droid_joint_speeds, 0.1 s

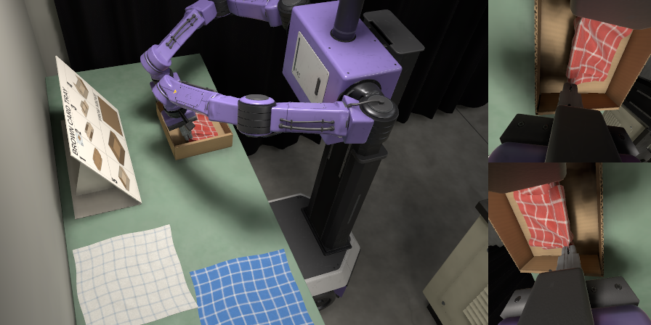R joints 68 56 98 98 -57 -112 -14, 458 -265 58, -24 3 -97, 97 4 -24, 2. L joints 92 -14 62 55 -31 -86 -3, 452 -131 57, -25 -4 -97, -97 -4 25, 2. Torso joints 764. Base. Camera 706 937 1185, -26 -60 -75, -94 33 7

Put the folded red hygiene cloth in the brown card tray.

[-0.09, 0.01, 0.02, 0.02, -0.31, 0.26, -0.11, 0.97, 0.00, -0.01, -0.09, 0.03, -0.21, 0.23, -0.04, 0.96, 0.000, 0.000, 0.000, 0.00]
